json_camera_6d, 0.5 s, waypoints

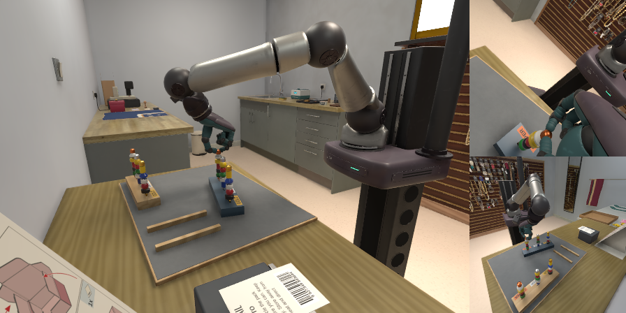R -47 -8 753, 2 95 30, 82 -19 54, 2, tips 19 34 107, 18 58 109, 6 45 63, -10 42 56, -22 42 51. Base. Camera 334, -2 -96 -30
{"arm": {"position": [-0.047, -0.008, 0.753], "rotation": [-0.569, -0.233, 0.788, 0.822, -0.185, 0.539], "gripper": 0.002, "thumb": [0.019, 0.034, 0.107], "index": [0.018, 0.058, 0.109], "middle": [0.006, 0.045, 0.063], "ring": [-0.010, 0.042, 0.056], "little": [-0.022, 0.042, 0.051]}, "base": [0.000, 0.000, 0.000]}

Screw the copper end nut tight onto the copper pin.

{"arm": {"position": [-0.047, -0.009, 0.753], "rotation": [-0.659, -0.210, 0.722, 0.751, -0.213, 0.625], "gripper": 0.007, "thumb": [0.018, 0.030, 0.107], "index": [0.017, 0.062, 0.109], "middle": [0.006, 0.045, 0.063], "ring": [-0.010, 0.042, 0.056], "little": [-0.021, 0.041, 0.051]}, "base": [0.000, 0.000, 0.000]}
